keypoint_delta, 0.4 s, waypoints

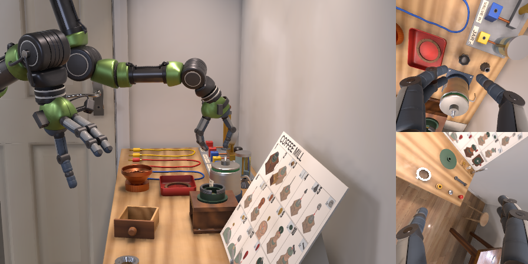R -215 296 992, 52 77 -37, 53 -63 -57, 126, tips 0 -75 146, 12 74 147, -12 74 147. L 57 410 1612, 0 100 0, 94 0 33, 52, tips 0 35 145, 12 -34 147, -12 -34 146. Base. Camera 551, 0 22 97, 100 -1 0

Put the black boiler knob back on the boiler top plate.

R501500499 L501574503504499503496499499t500500500i500499500m500500500 B500500500
